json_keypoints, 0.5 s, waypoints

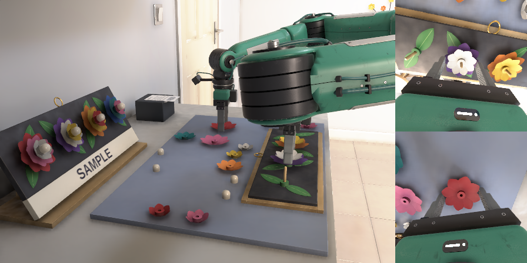R 665 -237 29, -1 1 -100, 9 -100 -1, 80. L 432 49 62, 0 1 -100, -1 -100 -1, 71. Base. Camera 390 943 418, 28 -90 -33, -96 -29 -2
{"right": {"points": [665.8, -238.1, 149.5, 660.2, -186.7, 30.1, 669.7, -286.7, 28.9]}, "left": {"points": [432.3, 48.6, 182.2, 431.6, 3.7, 61.9, 432.2, 95.2, 62.5]}, "base": [0.0, 0.0, 0.000]}

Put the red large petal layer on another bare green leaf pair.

{"right": {"points": [665.8, -238.2, 149.4, 660.4, -187.7, 30.0, 669.7, -285.9, 28.8]}, "left": {"points": [449.5, 42.4, 210.4, 448.6, -2.5, 90.1, 449.6, 89.0, 90.8]}, "base": [0.0, -0.1, 0.000]}
